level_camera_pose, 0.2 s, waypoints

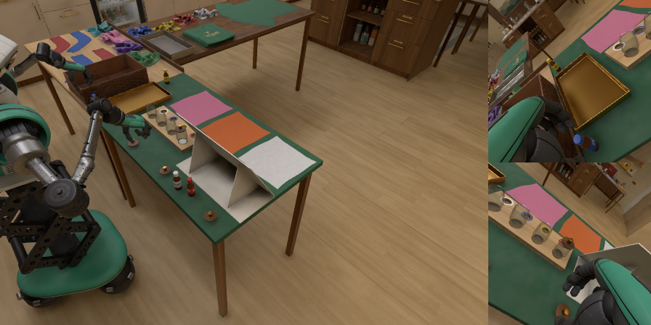R -411 800 975, 0 100 0, 75 0 67, 36, tips 15 21 124, 23 72 126, 6 72 125, -10 40 66, -22 40 59. L -776 800 1373, -1 100 1, -75 0 -67, 41, tips 15 -19 124, 21 -75 125, 4 -75 125, -12 -76 122, -27 -78 110. Base. Camera 1792, 1 69 72, 100 -2 0
R397700494500600500575500567036t500500500i500500500m500500500r500500500l500500500 L306700593499600501425500433041t500500500i500500500m500500500r500500500l500500500 B500500500

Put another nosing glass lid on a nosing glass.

R398700493500600500575500567036r500500499 L306700593499600501425500433042t501501500i500501500
